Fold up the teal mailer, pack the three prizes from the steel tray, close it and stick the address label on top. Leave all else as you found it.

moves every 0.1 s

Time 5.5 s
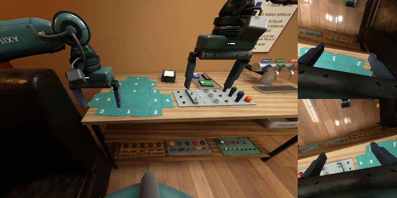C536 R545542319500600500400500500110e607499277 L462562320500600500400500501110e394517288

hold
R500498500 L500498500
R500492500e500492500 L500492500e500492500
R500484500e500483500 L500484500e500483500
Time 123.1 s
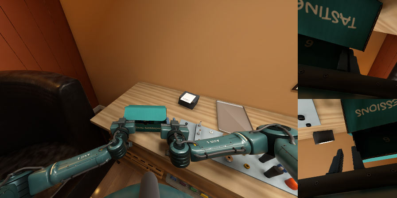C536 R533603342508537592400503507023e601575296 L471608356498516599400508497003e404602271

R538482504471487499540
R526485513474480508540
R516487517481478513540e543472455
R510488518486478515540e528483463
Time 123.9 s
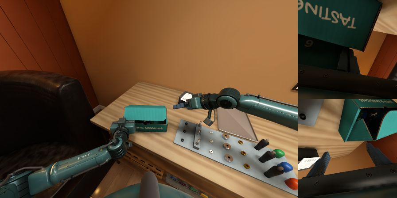C536 R544594356445567550417465456095e628554274 L471608356498516599400507497002e404602271

R494500524492481514500e485525518
R488501529493479516500e474533529
R485503529493478516500e465531535
R484504526495481516500e461523536
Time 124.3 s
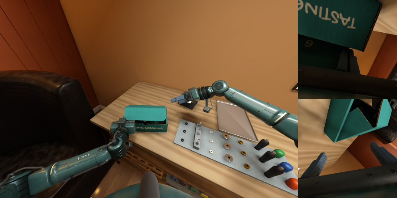C536 R539594368419554521446442439110e617566285 L471608356498516599400507497003e404602271

R482505523496485515500
R482506522497487514500
R475509517498491510500
R466515510499496505500
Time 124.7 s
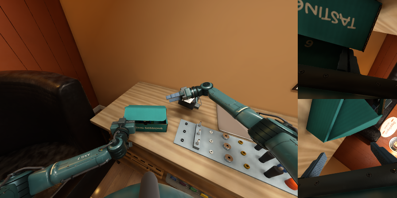C536 R528597376408538504469431434110e598572299 L471608356498516599400507497003e404602271

R461518505500499501500
R460519503500500500500
R468518500
R480517496
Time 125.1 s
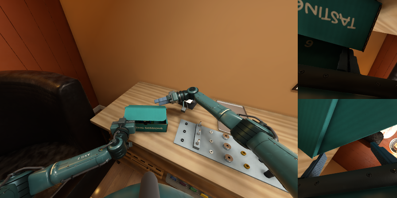C536 R513605376407537503470431434110e587577303 L471608356498516599400507497003e404602271

R491512495
hold
R500502499
hold
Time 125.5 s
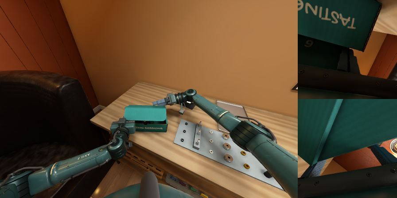C536 R511607375407537504470431434110e587579302 L471609356498517599400507497003e404602271

L500502501499500500520
R500501500
R500501502
R500500502 L499498488499499501500
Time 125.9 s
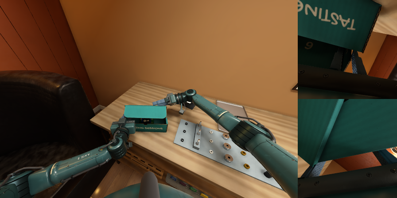C536 R511607375407537503470431434110e586579302 L471609355498517598400507497023e404602271

L497494471498499502500
L482488470489499506500e480488494
L461481482478500511500e468469504
Re503497500 L463474491472501510500e475467513
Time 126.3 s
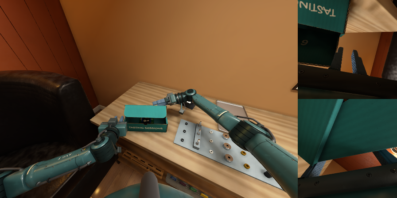C536 R511607375407537503470431434110e586579302 L461602345494538592400496496023e396596269

L482468493471503504500e493474524
L498464494471504499500
L516462494469504496500
L534463494469503495500e541468563
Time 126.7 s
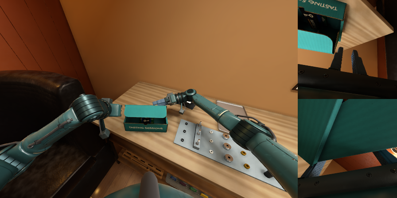C536 R512607375407537503470431434110e587578303 L463587342501575566400498503023e399587284

L551474495476502497500e545457560
L560488497483501499500e544456548
L562496498486500500500e544456538
L560499499488499500500e543455530
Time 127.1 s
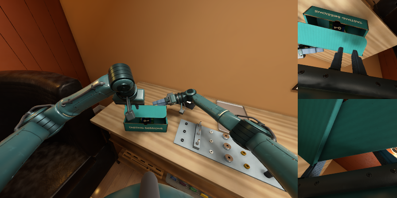C536 R511607375407537503470431434110e586578303 L488582341501589545400500504023e418568306

L555503500492500500500e538460521
L549507501495500499500e534465514
L543512502e532477509
L538514503
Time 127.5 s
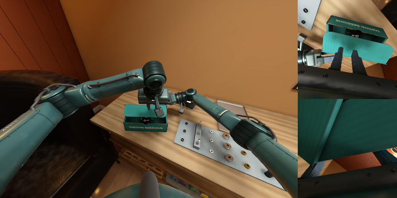C536 R511606375407537503470431434110e587577303 L509585342501592539400499504023e434552313

L524509502
L508503501
hold
L500501500500500500500
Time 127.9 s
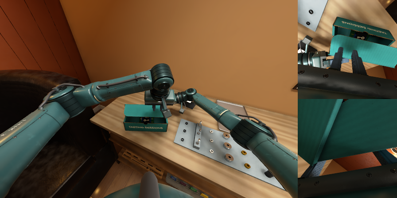C536 R511606375407537503470431434110e587577303 L513586342502592539400500504023e439552314

hold
L500500500
hold
hold
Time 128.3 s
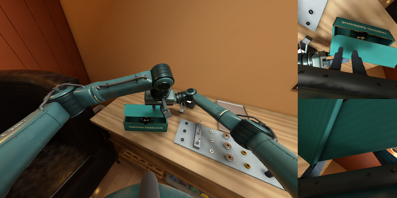C536 R511606375407537503470431434110e587577303 L513586342501592539400500504023e439552314

R499500499
hold
hold
hold
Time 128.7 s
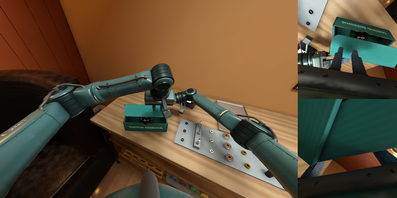C536 R511606375407537503470431434110e587577303 L513586342502592539400500504023e439552314

L500508502
L500516503
L500519501
L499518498
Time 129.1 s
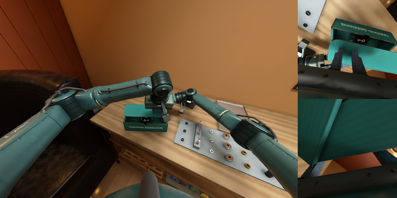C536 R511606375407537503470431434110e587577302 L513593343501592539400500504022e439555314

L500517498
L500516500
L500515506
L500512513
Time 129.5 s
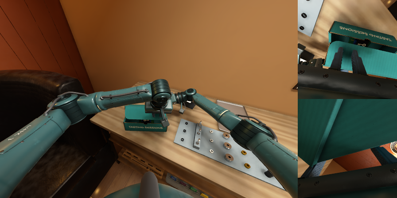C536 R511606375407537503470431434110e587578303 L513599344502592539400500504022e438559313

L501509517
R500501500 L501507517
R500507500 L500510510
R500514499 L499514502e499502499
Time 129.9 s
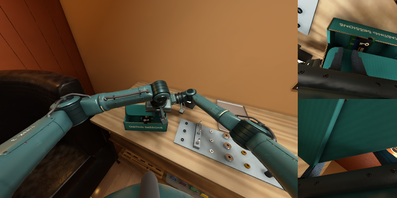C536 R511607376407537504470431434110e586578303 L513603349501592539400500504023e439561313

R500519499 L499515498e498505498
R500523498 L500514498e498507498
R500523498499500499500 L500514498
R500519498 L500511498
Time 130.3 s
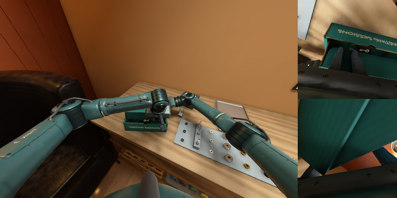C536 R511614376407537504470431434110e584580303 L513610347502592539400500504022e438564312

R500515498 L500506499
L500502501
hold
hold
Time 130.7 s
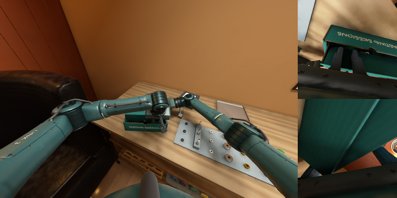C536 R511615376407537504470431434110e583581303 L513612346502592539400500504022e438565312

L497489490499500500528
L492478479498500500500
L485468484494500500500
L479465496489500500500
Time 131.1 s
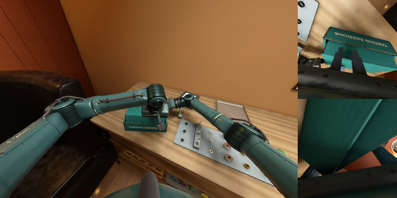C536 R511616375407537503470431434110e582581303 L508602341502595532400500504023e435562312

L477474511486501500500
L477488521484501501500
L481503522485500501500
L486514519487500501500
